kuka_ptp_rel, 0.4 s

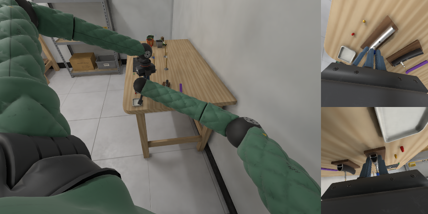R joints 67 -18 -89 74 27 -71 66, 685 541 29, 59 36 -72, -53 85 -1, 19. L joints -52 115 30 103 100 -63 -91, 712 557 79, 0 0 -100, 88 -48 0, 7. Torso joints 637. Camera 130 55 600, 59 40 -70, 56 -83 0

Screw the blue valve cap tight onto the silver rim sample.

R: GRIP(0.2)
L: PTP_REL {A1 -1.93, A2 -1.45, A3 3.11, A4 0.15, A5 -1.64, A6 -1.49, A7 -47.76}
L: GRIP(4.2)
